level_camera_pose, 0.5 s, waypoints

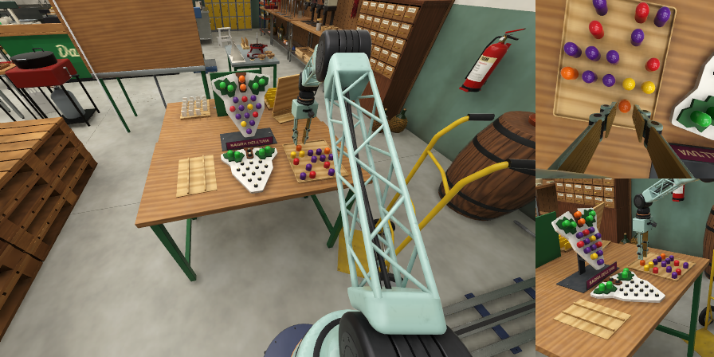R 195 695 1038, -1 100 0, -97 -1 -23, 40. Camera 1591, 0 70 71, 100 0 0
R549674509499600500403499477040

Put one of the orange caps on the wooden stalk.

R549682509500600500403500476040
